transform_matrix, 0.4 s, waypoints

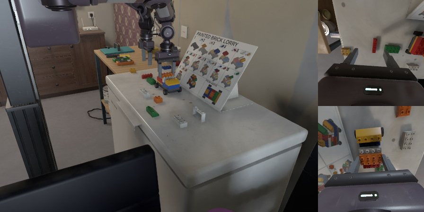R 538 -23 80, 0 0 -100, -100 1 0, 62. L 521 186 96, 0 0 -100, -2 -100 0, 76. Base. Camera 6 -997 475, 40 79 -46, 89 -45 0
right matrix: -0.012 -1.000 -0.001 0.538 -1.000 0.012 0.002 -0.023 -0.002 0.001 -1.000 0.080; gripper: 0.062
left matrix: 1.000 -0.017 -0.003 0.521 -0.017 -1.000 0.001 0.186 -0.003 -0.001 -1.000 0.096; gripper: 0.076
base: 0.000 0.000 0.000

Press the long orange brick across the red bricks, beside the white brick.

right matrix: -0.016 -1.000 -0.001 0.538 -1.000 0.016 0.003 -0.023 -0.003 0.001 -1.000 0.073; gripper: 0.051
left matrix: 1.000 -0.012 -0.006 0.521 -0.012 -1.000 0.003 0.186 -0.007 -0.003 -1.000 0.096
